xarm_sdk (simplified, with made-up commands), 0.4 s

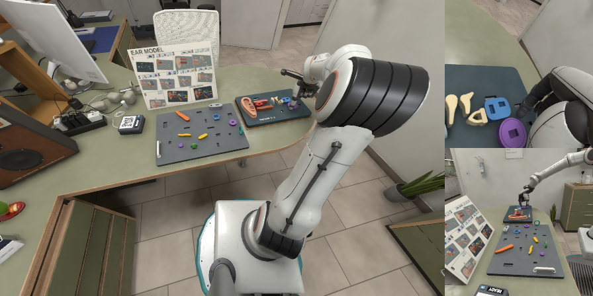R 686 -241 56, 0 1 -100, 85 -52 -1, 39, tips 21 25 177, 21 108 178, 9 64 89, -15 61 80, -31 59 73. Camera 13 155 602, 56 0 -83, 0 -100 0
arm.set_servo_cartesian([686.2, -241.4, 55.7, -179.5, -0.3, 58.6])
arm.set_gripper_position(245)
arm.move_thumb(21.2, 25.2, 176.5)
arm.move_index(21.2, 107.8, 178.2)
arm.move_middle(9.3, 63.7, 89.5)
arm.move_ring(-14.7, 60.9, 80.1)
arm.move_little(-31.4, 59.4, 73.1)

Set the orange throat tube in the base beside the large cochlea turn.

arm.set_servo_cartesian([683.9, -220.6, 92.7, -179.8, 0.1, 58.6])
arm.set_gripper_position(160)
arm.move_thumb(21.2, 33.6, 176.5)
arm.move_index(21.4, 96.9, 178.3)
arm.move_middle(8.3, 62.0, 105.7)
arm.move_ring(-13.7, 57.2, 93.5)
arm.move_little(-30.2, 55.7, 84.5)
